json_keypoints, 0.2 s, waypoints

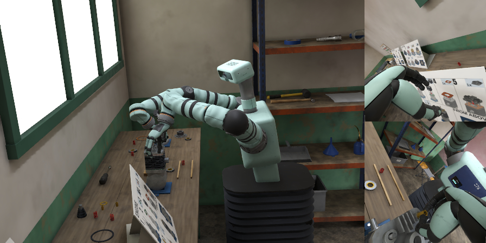R 476 -4 222, 0 -1 -100, -92 -39 0, 0, tips 15 30 90, 15 49 91, 6 38 53. L 448 401 330, 9 2 -100, -49 -87 -6, 44, tips 13 -10 105, 18 -67 105, 4 -68 105. Base. Camera 225 1893 886, 7 -96 -28, -100 -5 -7
{"right": {"points": [475.8, -3.4, 342.2, 485.0, -0.1, 222.2, 466.3, -8.0, 222.3], "thumb": [14.6, 30.4, 89.7], "index": [15.3, 48.6, 91.4], "middle": [5.7, 38.1, 52.6]}, "left": {"points": [438.0, 399.2, 450.0, 432.5, 373.4, 328.6, 464.3, 429.2, 332.3], "thumb": [12.6, -10.4, 104.7], "index": [18.1, -67.0, 105.3], "middle": [3.8, -67.8, 105.2]}, "base": [0.0, 0.0, 0.000]}

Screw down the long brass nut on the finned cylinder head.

{"right": {"points": [475.9, -3.9, 340.2, 485.0, -1.4, 220.2, 466.0, -8.0, 220.3], "thumb": [17.9, 50.0, 78.1], "index": [19.0, 31.5, 79.1], "middle": [5.8, 37.4, 53.2]}, "left": {"points": [438.0, 398.8, 450.1, 432.4, 373.1, 328.6, 464.2, 429.0, 332.4], "thumb": [12.5, -10.4, 104.7], "index": [18.1, -67.2, 105.3], "middle": [3.8, -67.3, 105.2]}, "base": [0.0, 0.1, 0.000]}
